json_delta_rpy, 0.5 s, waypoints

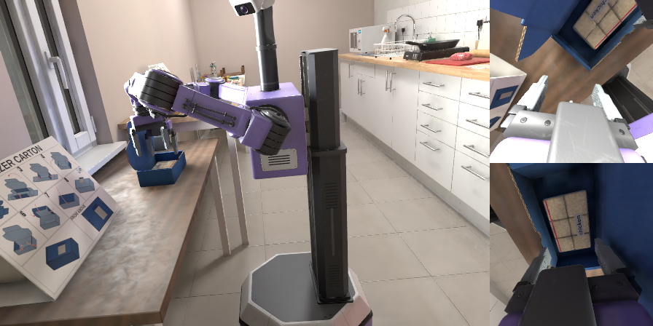R 493 -151 88, 0 0 -100, 100 0 0, 87. L 471 21 153, 0 0 -100, -86 -51 0, 87. Base. Camera 66 1115 453, 8 -94 -33, -99 -4 -12

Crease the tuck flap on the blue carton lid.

{"right": {"position": {"x": -19.2, "y": -110.2, "z": 64.2}, "rotation": {"roll": -0.2, "pitch": 0.7, "yaw": -30.1}}, "left": {"position": {"x": 0.2, "y": -0.7, "z": -0.2}, "rotation": {"roll": 0.1, "pitch": 0.0, "yaw": 0.0}}}
